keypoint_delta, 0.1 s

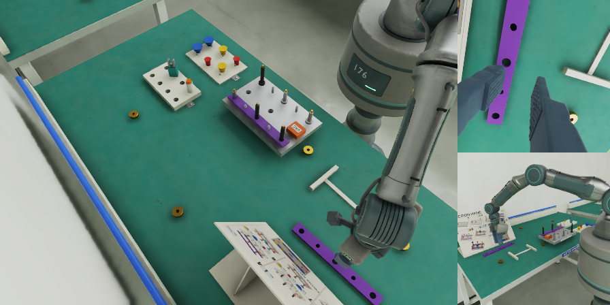R 270 762 223, 11 99 12, 73 -16 66, 37. Base. Camera 1652, -3 84 54, 100 3 0

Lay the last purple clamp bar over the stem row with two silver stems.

R504513478499499497499500497 B500500500
